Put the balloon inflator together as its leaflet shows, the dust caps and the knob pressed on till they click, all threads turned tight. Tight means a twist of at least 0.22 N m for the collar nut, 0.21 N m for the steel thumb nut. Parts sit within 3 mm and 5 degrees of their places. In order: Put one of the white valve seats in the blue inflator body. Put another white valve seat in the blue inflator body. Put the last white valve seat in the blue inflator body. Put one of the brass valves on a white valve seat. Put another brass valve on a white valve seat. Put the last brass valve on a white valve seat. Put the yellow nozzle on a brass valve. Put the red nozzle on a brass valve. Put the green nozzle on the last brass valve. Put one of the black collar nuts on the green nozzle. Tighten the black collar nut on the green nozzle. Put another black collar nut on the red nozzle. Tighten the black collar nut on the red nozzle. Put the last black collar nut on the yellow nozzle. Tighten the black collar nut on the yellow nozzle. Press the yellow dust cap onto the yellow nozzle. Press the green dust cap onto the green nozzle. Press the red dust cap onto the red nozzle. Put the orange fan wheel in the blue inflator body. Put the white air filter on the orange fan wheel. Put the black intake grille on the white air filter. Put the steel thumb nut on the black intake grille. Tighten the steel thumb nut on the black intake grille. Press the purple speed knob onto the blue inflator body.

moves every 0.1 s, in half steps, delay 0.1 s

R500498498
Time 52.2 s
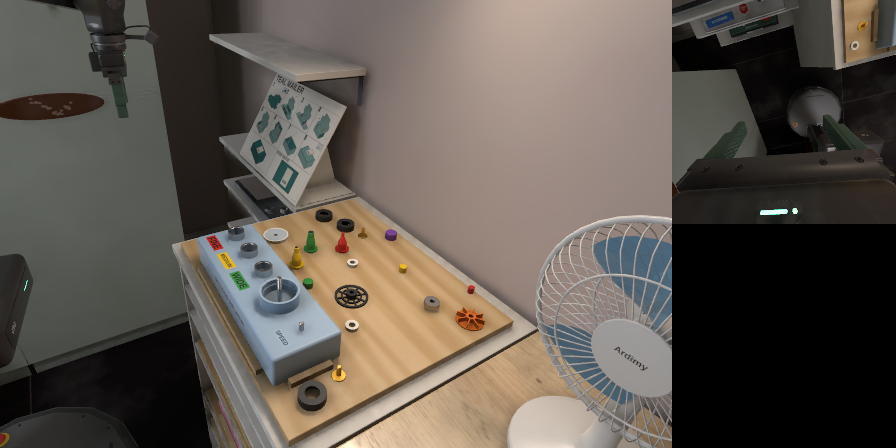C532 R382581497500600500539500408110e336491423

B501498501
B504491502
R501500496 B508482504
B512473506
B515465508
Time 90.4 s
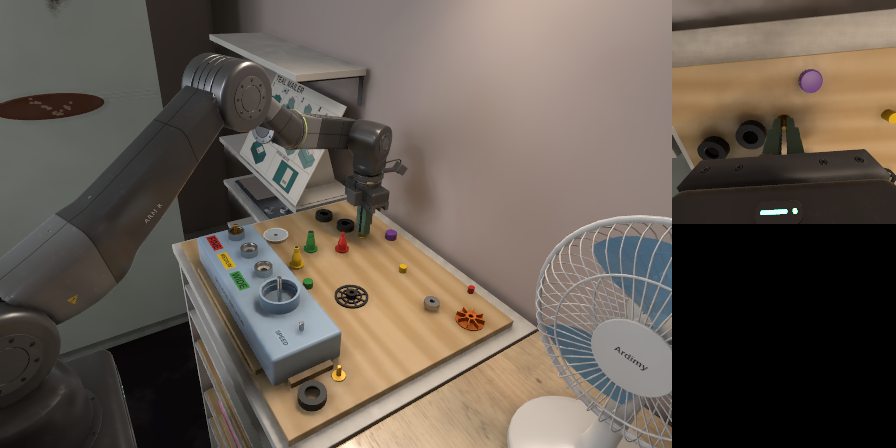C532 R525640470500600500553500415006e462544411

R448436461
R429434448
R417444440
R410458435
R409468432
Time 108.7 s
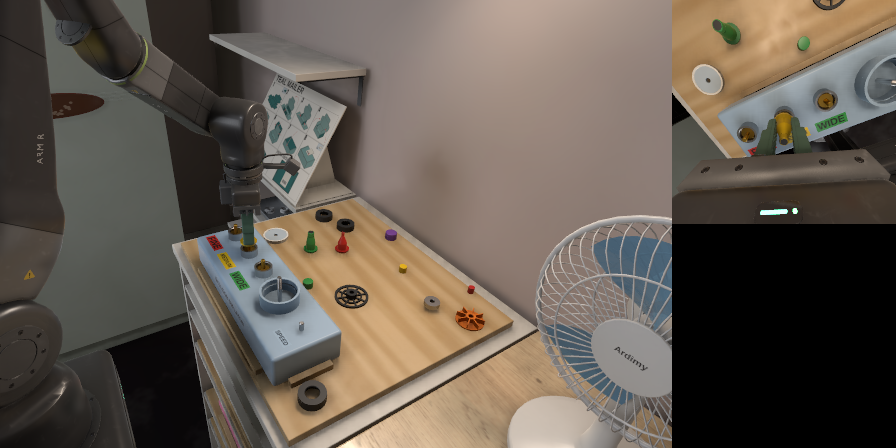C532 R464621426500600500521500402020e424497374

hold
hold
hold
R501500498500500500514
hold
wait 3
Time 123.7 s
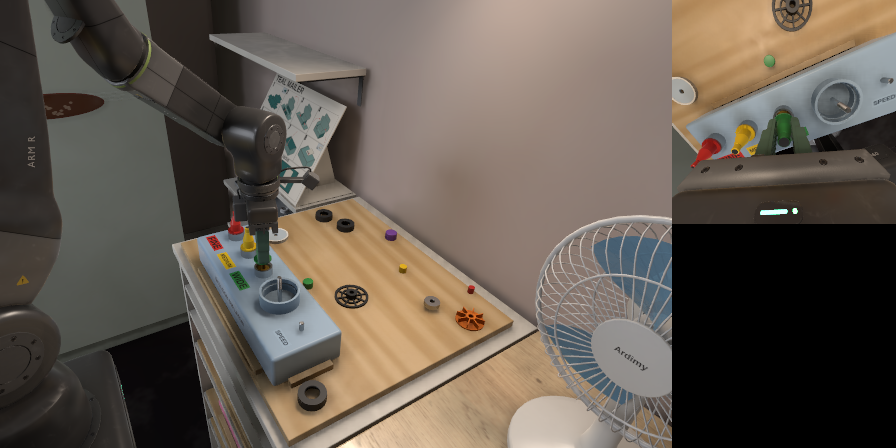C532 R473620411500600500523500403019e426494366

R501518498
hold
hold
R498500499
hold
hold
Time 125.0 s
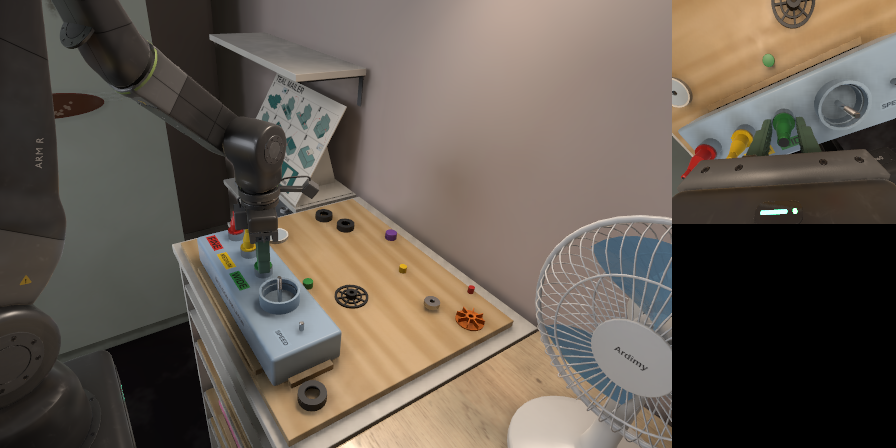C532 R473624411500600500523500403034e428496369

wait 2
R501480498
R501462498500500500522
R502442494500502500500
R506434483500508500500
R518450455500520500500
R529474428500532500500
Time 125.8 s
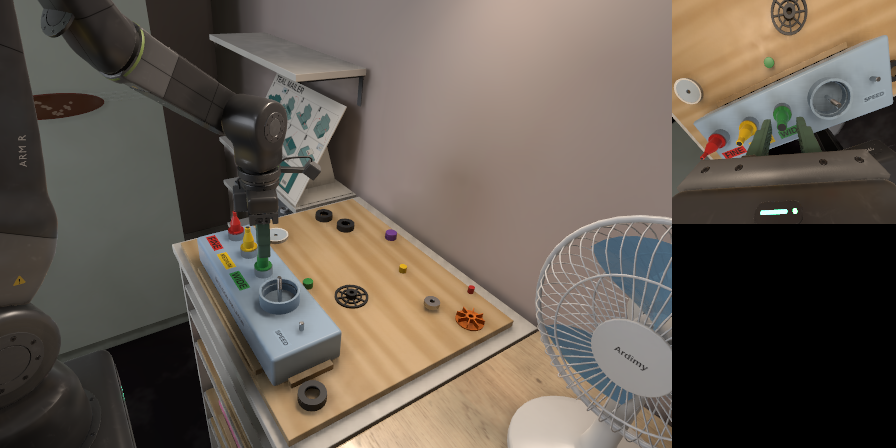C532 R474613409500600500521500402045e424493361

R540494408500542500500
R547506396500546500500
R548518392500548500500
R547526394500548500500
R545538395498548499500
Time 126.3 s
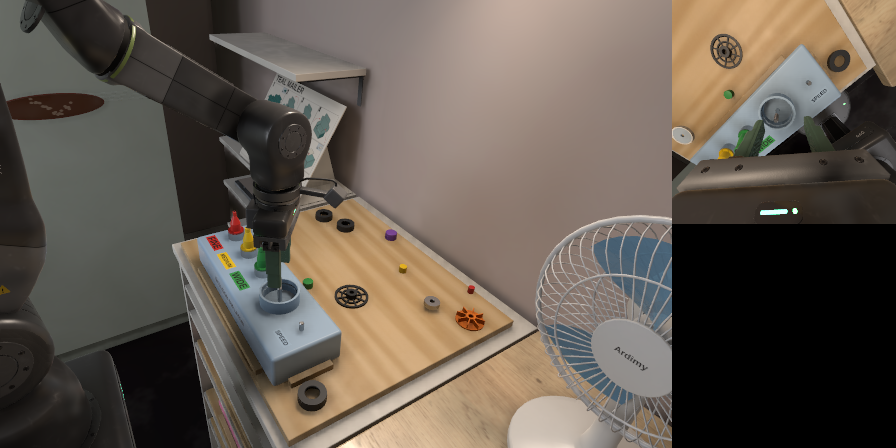C532 R485611385500600501483501401056e425491351

R544546399498546499500
R542554404498544499500
R538558414499540497500
R528568438499528497500
R515572463498516499500
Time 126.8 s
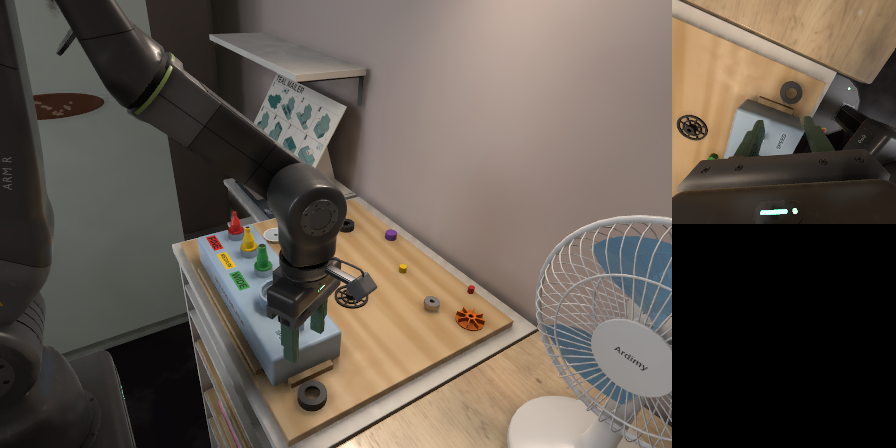C532 R496624359500600501445501417056e438494349

R505560485
R501540496
R498518499
hold
R498500499
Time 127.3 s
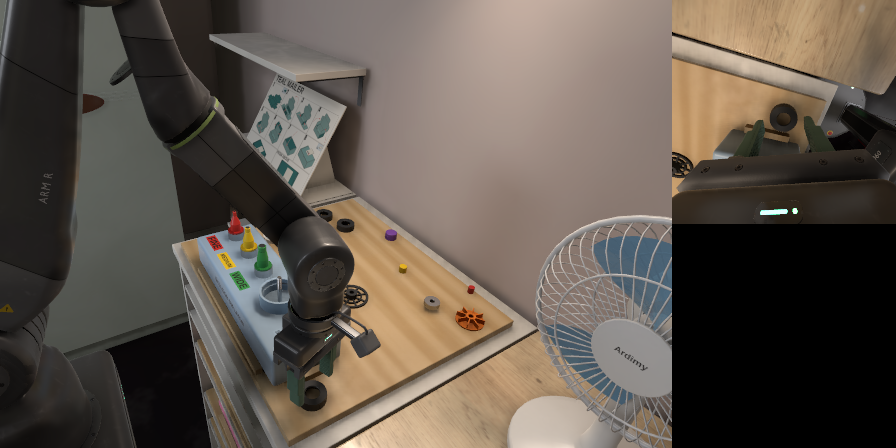C532 R499637354500600500439500421056e451499353

hold
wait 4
R497498501
hold
hold
hold
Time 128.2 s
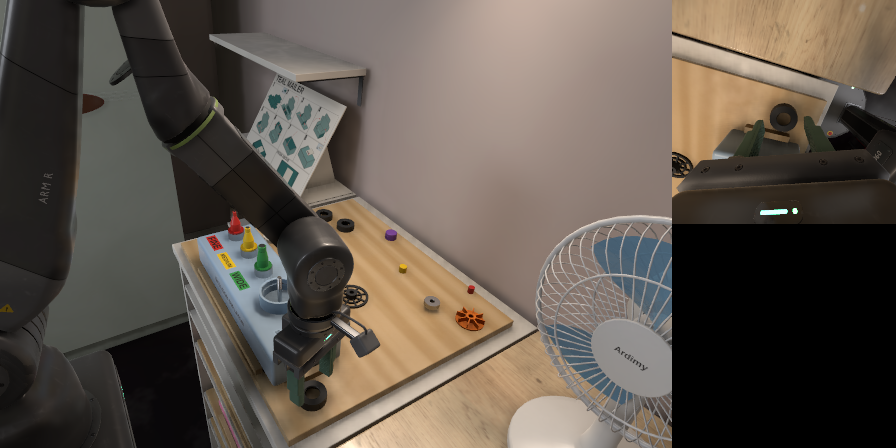C532 R499637355500600500439500421056e451499353

R498512499
R500526500
R500530500
R500526500
R498514499
hold
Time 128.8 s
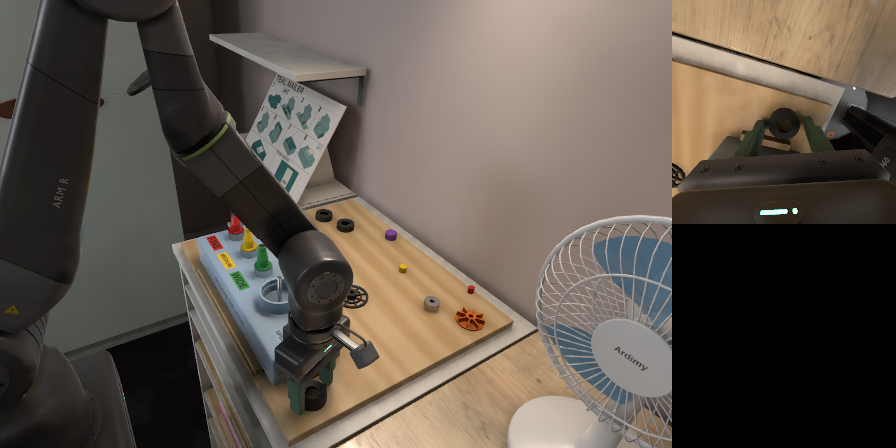C532 R499643355500600500439500421056e456502355

hold
R498500499500502500476
hold
hold
hold
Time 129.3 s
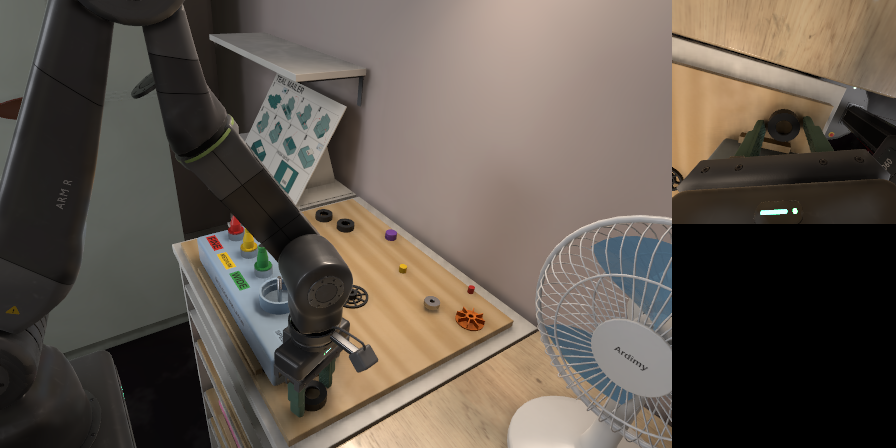C532 R499644355500600500438500421044e457502355

hold
hold
R498480499
R497456501500498500500
R497428503500496500500
R495412507500488500500
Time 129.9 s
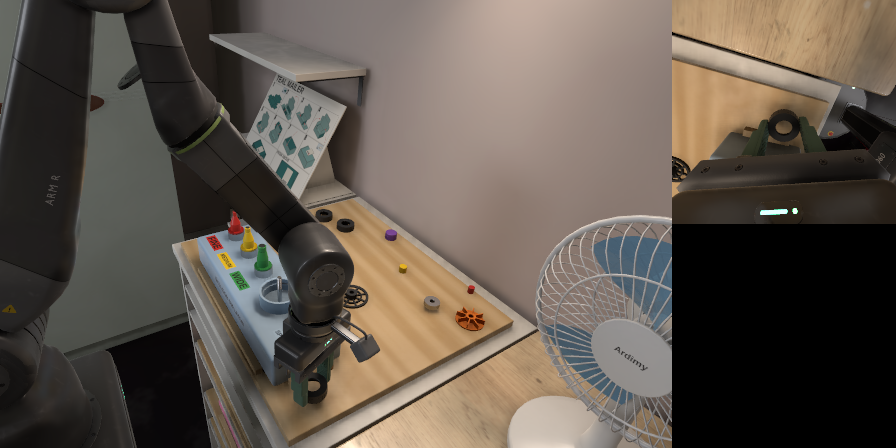C532 R499637355500600500439500421043e453500353

R488420521500468500500
R481440536500446500500
R477456547500430500500
R475466553500422500500
R475470553500420500500
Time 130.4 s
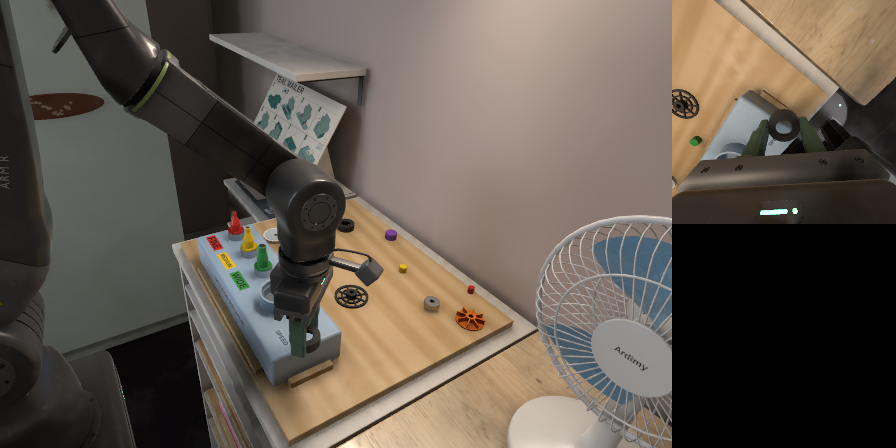C532 R495620363500600500479500402043e435493349

R475472553502420501500
R475474553502420501500
R475474553500420500500
R473476552500420500500
R475480553500420500500
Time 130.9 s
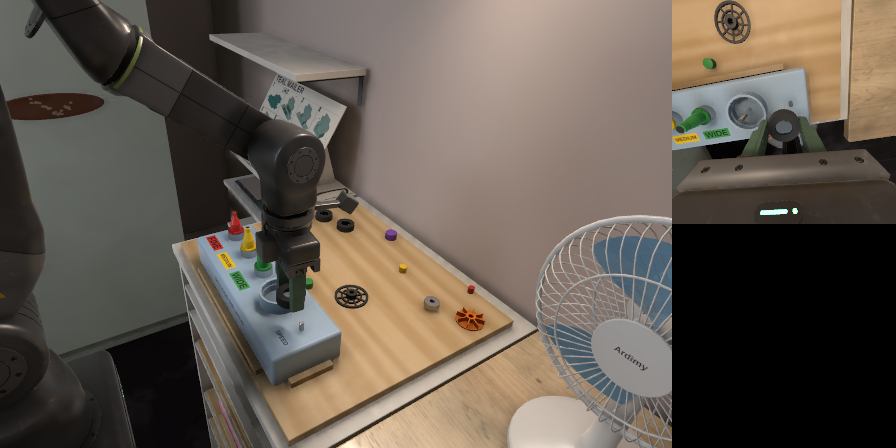C532 R488613378501600500551500414043e427491350

R475482553500420500500
R475484553500420500500
R475486553499420502500
R475488553501420503500
R475488553502420501500
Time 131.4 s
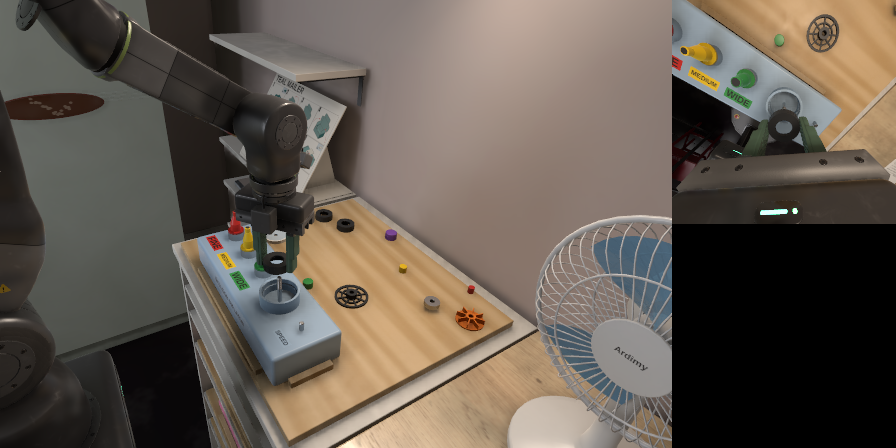C532 R482609392500600500596500472043e423491352

R473488552500420500500
R475486553500420500500
R478488552502422501500
R479496543502432501500
R483506536500446500500
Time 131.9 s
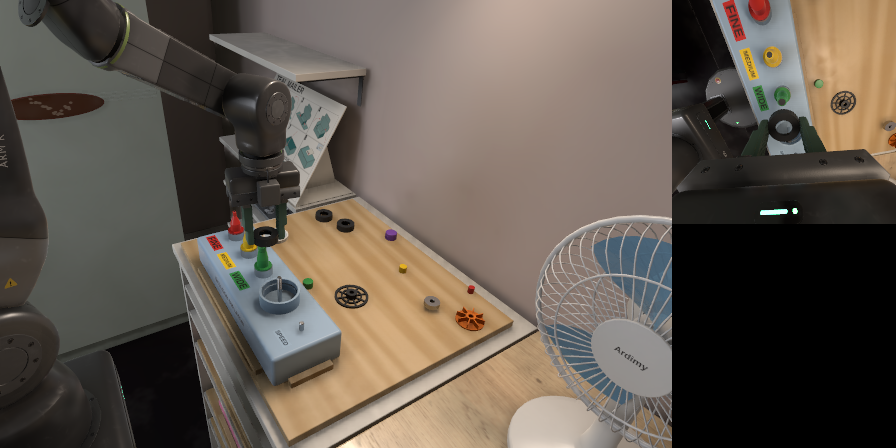C532 R475606406500600500590500544043e421491356

R488518521500466500500
R494526511500482500500
R497518501
hold
hold
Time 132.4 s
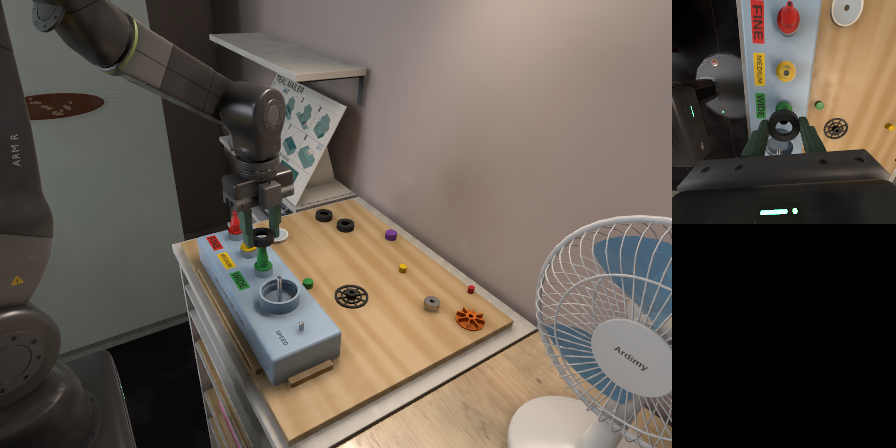C532 R473610411500600500577500563043e423492361

hold
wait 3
R501500496
hold
hold
hold
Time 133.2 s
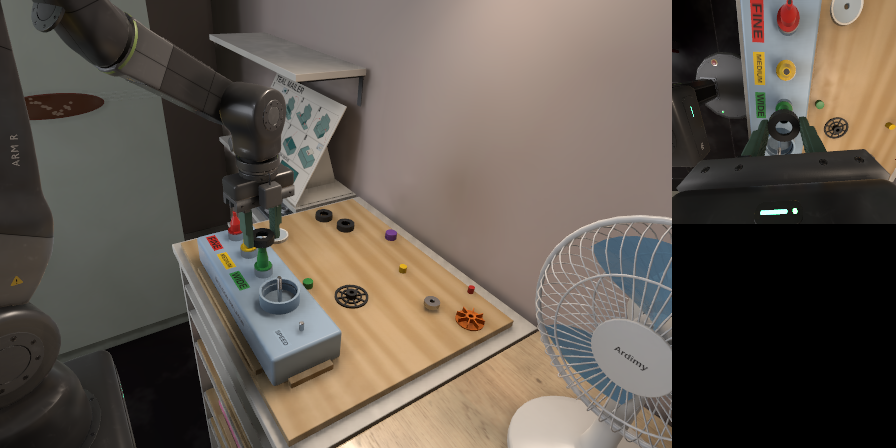C532 R473610410500600500578500563043e423492360

R498512499
R500528500
R500542500
R501548498
R499544497
R499536497
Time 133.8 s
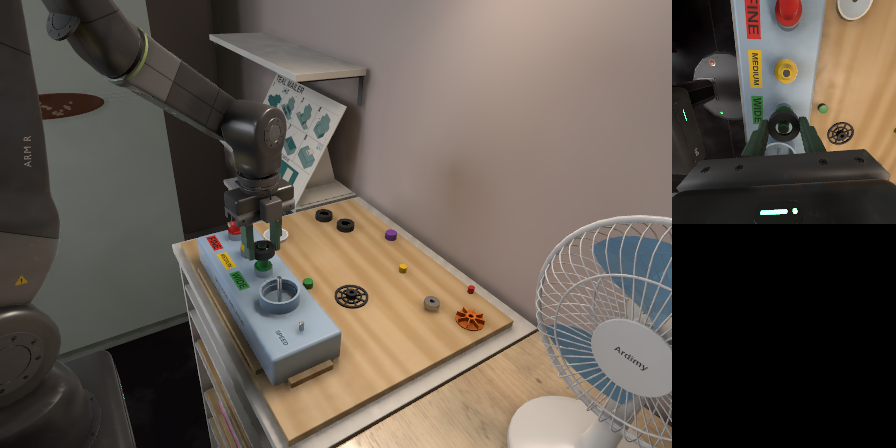C532 R473618411500600500578500563043e426494366

R500524500
R500518500
R499510497
hold
hold
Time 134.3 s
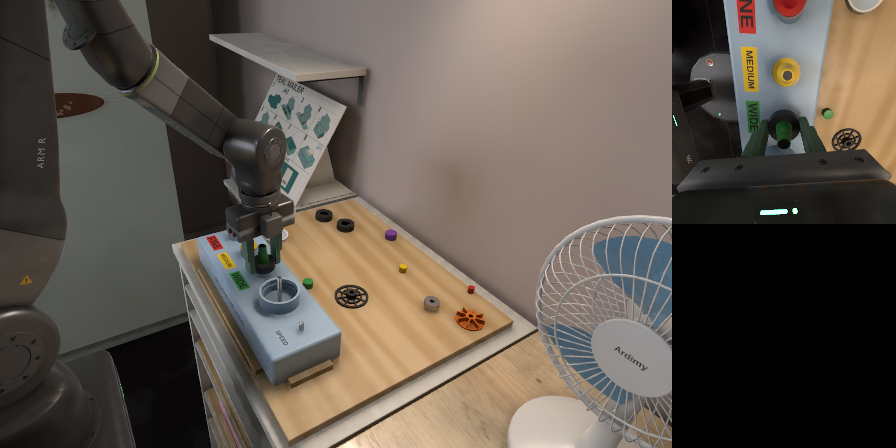C532 R473625411500600500578500563043e429496370

R499504497502546501500
R499504497502592501500
R499502497500610500500
R499502497500612500500
R499502497500614500500
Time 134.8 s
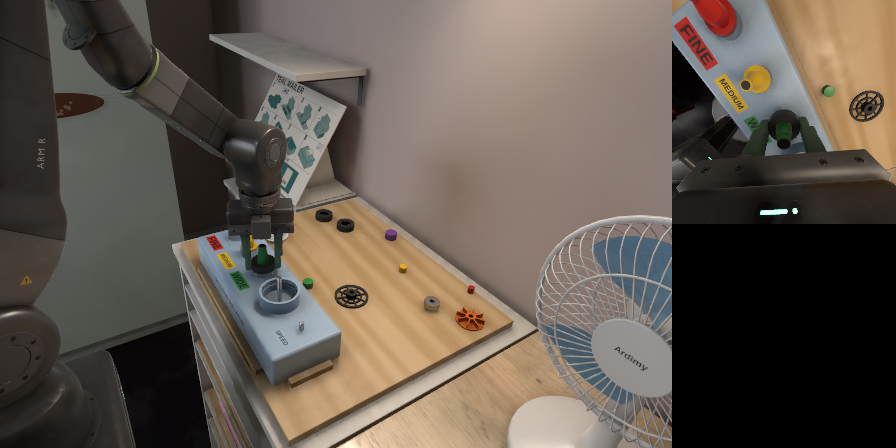C532 R473625411500600500600500505043e429496370

R499502497500614500500
R498502499500614500500
R498502499500614500500
R498502499500612500500
R498502499500612500500
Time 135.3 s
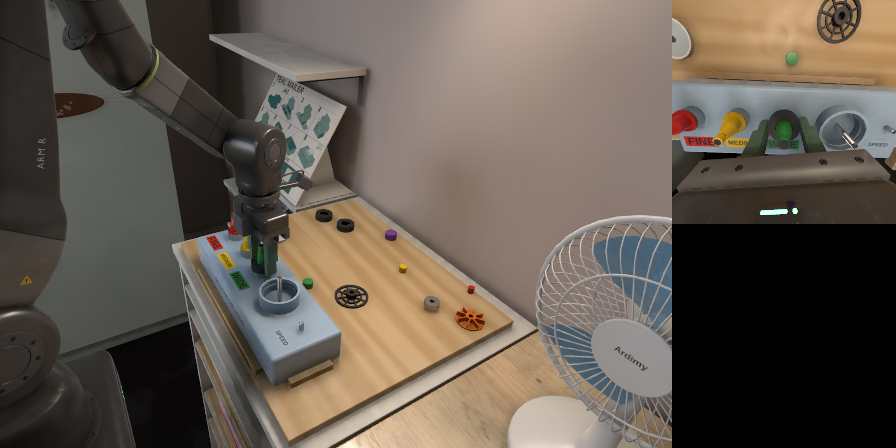C532 R473625411500600500555500416043e429496370

R498502499500614500500
R498502499500614500500
R498502499500612500500
R498502499500612500500
R498502499500614500500
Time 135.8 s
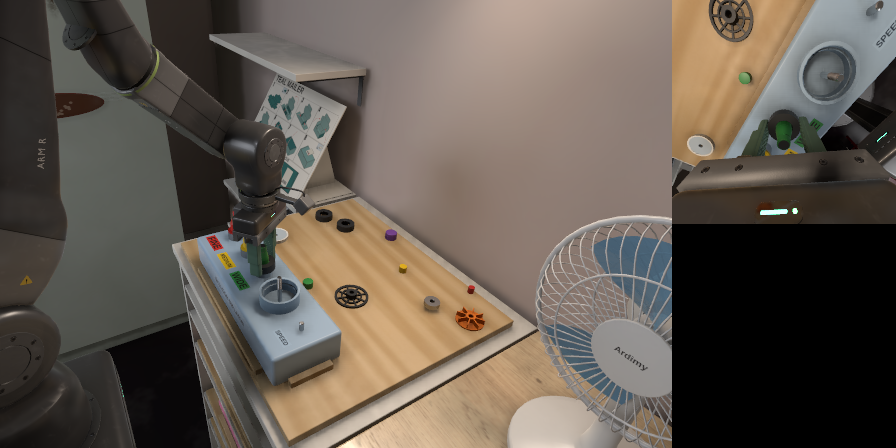C532 R473625411500600500456500410043e429496370

R498502499500614500500
R500502500500614500500
R500500500500614500500
R500500500501612498500
R500500500501604498500
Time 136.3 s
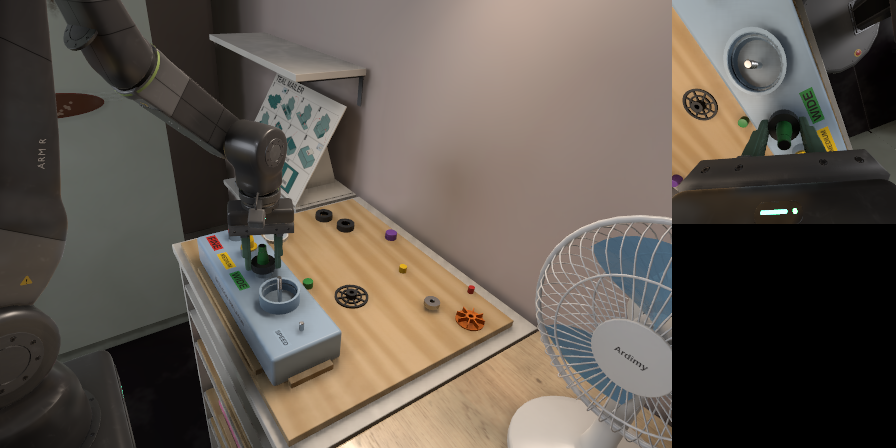C532 R473625411500600500400500493043e429496370

R500500500500566500500
R500500500500526500500
hold
hold
R500500500501498498510
hold
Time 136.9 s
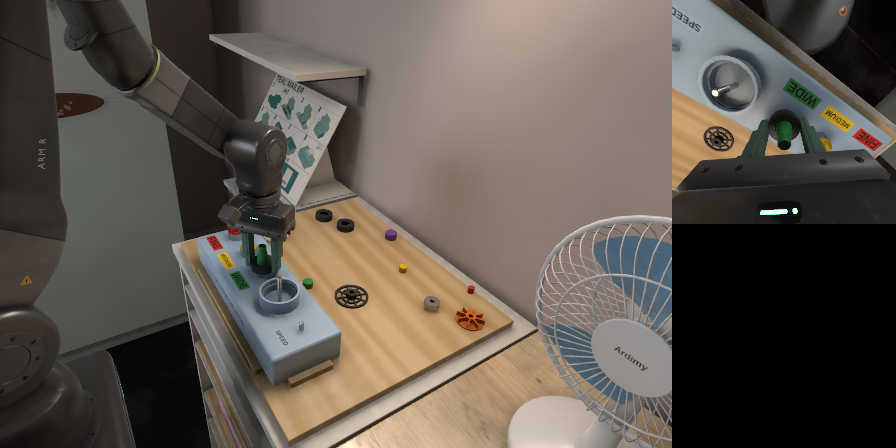C532 R473625411500600500406500533043e429496370

hold
hold
R499500497500492500500
R499500497500450500500
R499498497500406500500
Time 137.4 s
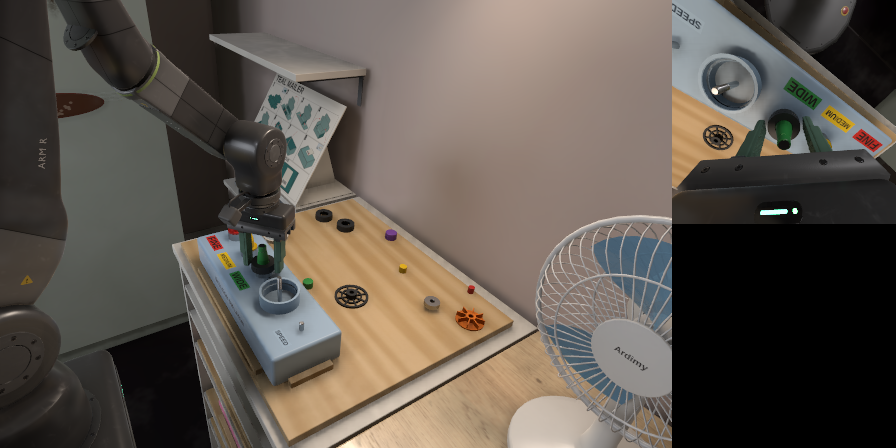C532 R473625411500600500405500530053e429496370

R499498497500384500500
R500498500500380500500
R500500500500380500500
R499500497500380500500
R499498497500378500500
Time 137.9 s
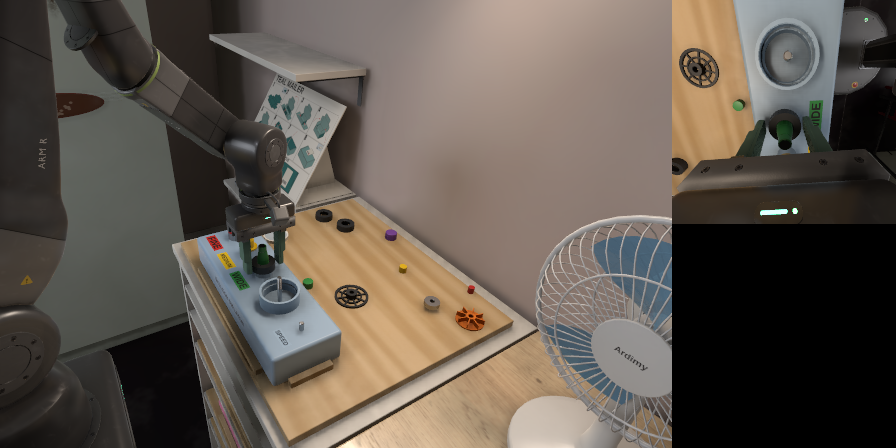C532 R473625411500600500423500436053e429496370

R499498497500378500500
R499498497500380500500
R499500497500380500500
R501498498500380500500
R500498500500380500500
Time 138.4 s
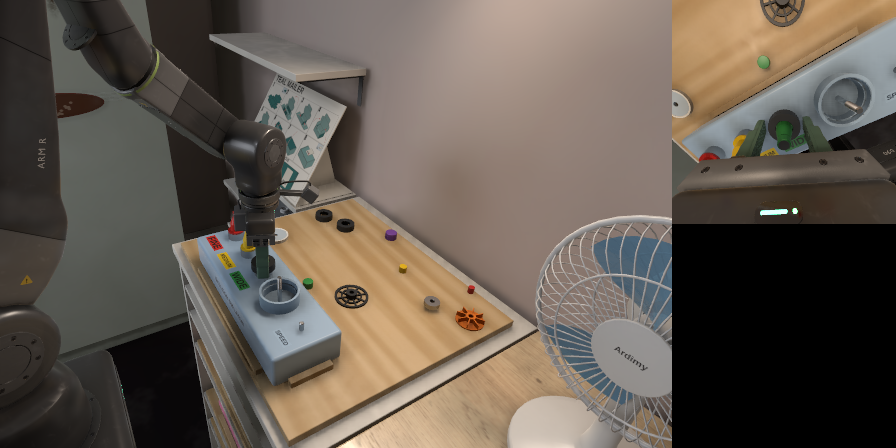C532 R473625411500600500525500403053e429496370

R500498500500378500500
R499500497500378500500
R499500497500380500500
R499500497500380500500
R499498497500380500500
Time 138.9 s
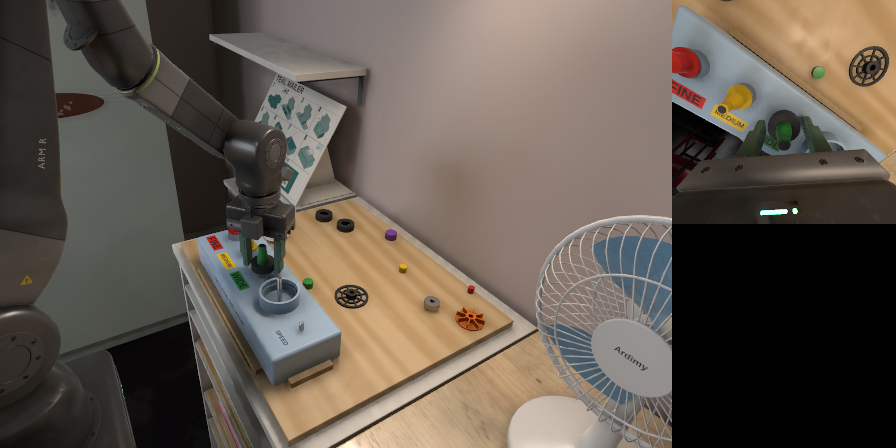C532 R473625411500600500598500480053e429496370

R499498497500380500500
R501498498500378500500
R500500500500378500500
R498500499500380500500
R499498497500380500500
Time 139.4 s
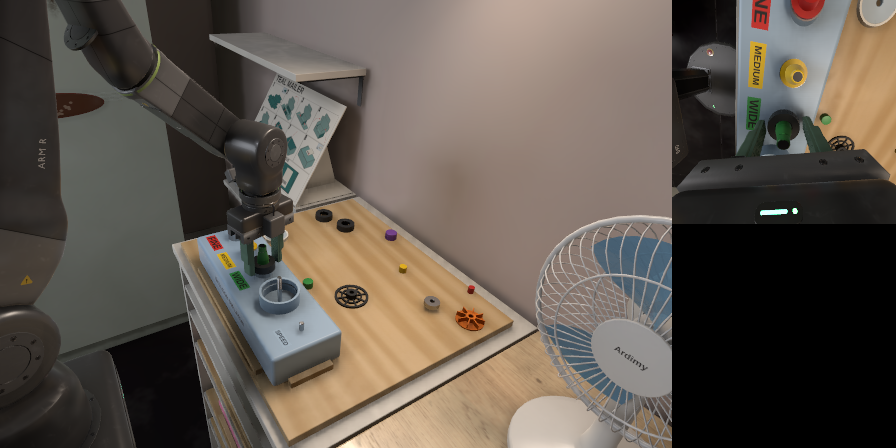C532 R473625411500600500560500580053e429496370

R499498497502380501500
R499498497502380501500
R501498498501378498500
R501498498501386498479
R498500499500430500500
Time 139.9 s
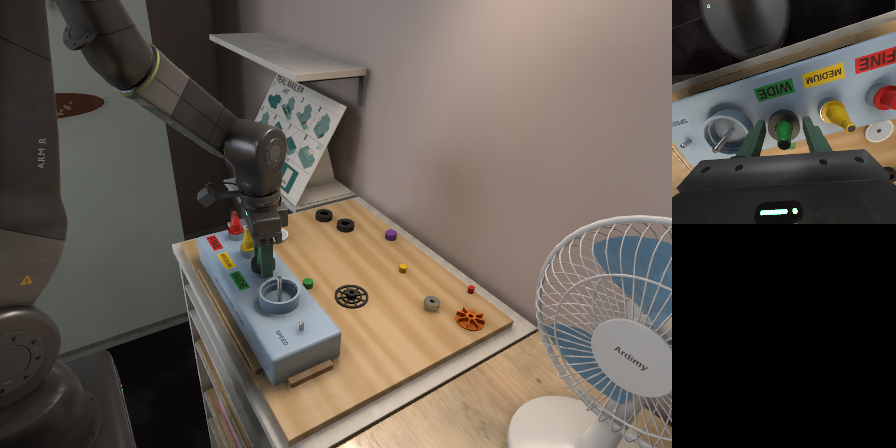C532 R473625411500600500455500589053e429496370

R498500499500474500500
hold
hold
hold
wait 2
R499498497500550500500
